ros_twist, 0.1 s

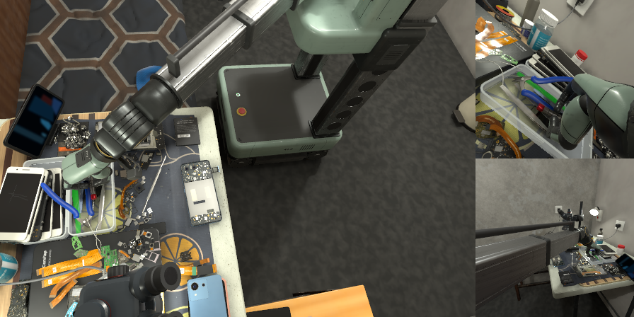R 735 542 7, 5 1 -100, 99 15 5, 0, tips 18 35 107, 19 56 107, 6 44 67, -10 42 59. Camera 540 828 725, -20 -40 -90, -97 17 14

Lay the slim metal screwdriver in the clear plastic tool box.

twist: {linear: {x: 0.000, y: 0.000, z: 0.024}, angular: {x: 0.00, y: 0.00, z: 0.00}}
gripper: {position: 0.000}
thumb: {thumb_x: 0.000, thumb_y: 0.012, thumb_z: -0.006}
index: {index_x: 0.000, index_y: 0.000, index_z: 0.000}
middle: {middle_x: 0.000, middle_y: 0.000, middle_z: 0.000}
ring: {ring_x: 0.000, ring_y: 0.000, ring_z: 0.000}
